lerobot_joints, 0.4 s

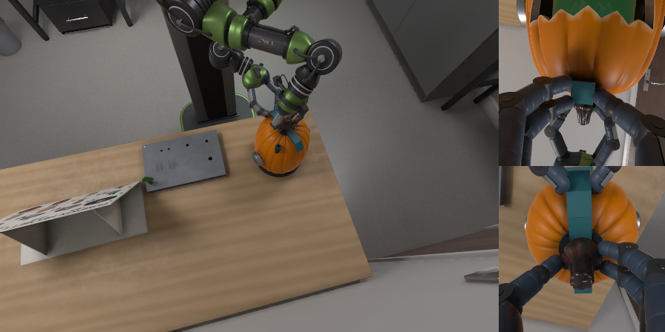R joints -52 37 58 -38 -112 -71, 481 188 252, 0 0 -100, -40 92 0, 35, tips 0 -27 145, 12 24 146, -12 25 147. L joints -53 -21 100 -71 -104 3, 406 160 217, 91 22 -34, -23 97 0, 18, tips 0 19 145, 12 -18 146, -12 -15 146. Torso joints 819. Base. Camera 851 -20 959, -35 9 -93, 23 97 1
{"right_j1.pos": -51.9, "right_j2.pos": 37.1, "right_j3.pos": 57.9, "right_j4.pos": -37.6, "right_j5.pos": -111.6, "right_j6.pos": -70.9, "right_grip.pos": 28, "right_thumb_x.pos": 0.0, "right_thumb_y.pos": -27.4, "right_thumb_z.pos": 144.8, "right_index_x.pos": 11.5, "right_index_y.pos": 24.4, "right_index_z.pos": 146.2, "right_middle_x.pos": -11.5, "right_middle_y.pos": 24.8, "right_middle_z.pos": 146.5, "left_j1.pos": -52.8, "left_j2.pos": -21.4, "left_j3.pos": 100.0, "left_j4.pos": -71.2, "left_j5.pos": -104.0, "left_j6.pos": 3.1, "left_grip.pos": 14, "left_thumb_x.pos": 0.0, "left_thumb_y.pos": 18.9, "left_thumb_z.pos": 145.2, "left_index_x.pos": 11.5, "left_index_y.pos": -17.7, "left_index_z.pos": 145.8, "left_middle_x.pos": -11.5, "left_middle_y.pos": -14.9, "left_middle_z.pos": 146.1, "t1.pos": 818.8, "forward.pos": 0.0, "left.pos": 0.0, "turn_left.pos": 0.0}

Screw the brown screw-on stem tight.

{"right_j1.pos": -52.0, "right_j2.pos": 36.7, "right_j3.pos": 59.2, "right_j4.pos": -38.3, "right_j5.pos": -111.2, "right_j6.pos": -73.3, "right_grip.pos": 17, "right_thumb_x.pos": 0.0, "right_thumb_y.pos": -26.0, "right_thumb_z.pos": 144.3, "right_index_x.pos": 11.5, "right_index_y.pos": 23.4, "right_index_z.pos": 145.7, "right_middle_x.pos": -11.5, "right_middle_y.pos": 23.8, "right_middle_z.pos": 146.0, "left_j1.pos": -52.6, "left_j2.pos": -21.3, "left_j3.pos": 99.9, "left_j4.pos": -71.2, "left_j5.pos": -103.9, "left_j6.pos": 2.9, "left_grip.pos": 2, "left_thumb_x.pos": 0.0, "left_thumb_y.pos": 8.2, "left_thumb_z.pos": 141.5, "left_index_x.pos": 11.5, "left_index_y.pos": -5.7, "left_index_z.pos": 141.0, "left_middle_x.pos": -11.5, "left_middle_y.pos": -9.3, "left_middle_z.pos": 144.3, "t1.pos": 818.8, "forward.pos": 0.1, "left.pos": 0.0, "turn_left.pos": 0.0}
